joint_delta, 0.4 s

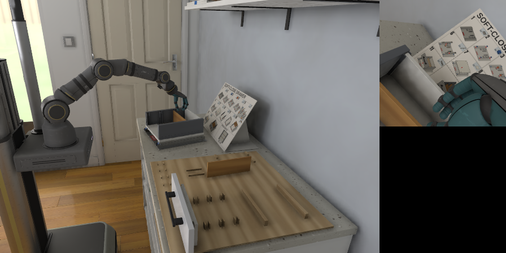R joints -17 47 3 62 -13 34 15, 653 201 158, 2 -1 -100, 98 20 2, 14, tips 12 26 105, 18 52 105, 4 53 105. Torso joints 495. Base. Camera 348 -1202 627, 23 90 -37, 97 -24 2

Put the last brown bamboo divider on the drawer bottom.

R502499501501501499498501t500500500i500500500m500500500 B532443498
